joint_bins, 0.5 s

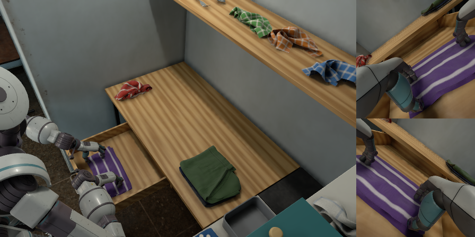R joints 62 41 -93 134 -5 -91 90, 423 -32 735, 7 0 -100, 100 5 7, 63, tips 21 16 153, 30 99 155, 6 99 155. L joints 16 58 -40 137 -2 -65 63, 427 209 735, 7 0 -100, -99 9 -7, 63, tips 21 -16 153, 30 -99 155, 6 -99 155. Torso joints 473. Base. Camera 235 -977 2212, 39 58 -71, 84 -54 2

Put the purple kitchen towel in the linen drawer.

126 128 127 130 125 126 128 142 128 129 128 128 128 128 128 128 128 124 129 128 131 124 128 130 141 128 128 128 128 128 128 128 128 128 128 128 128 128
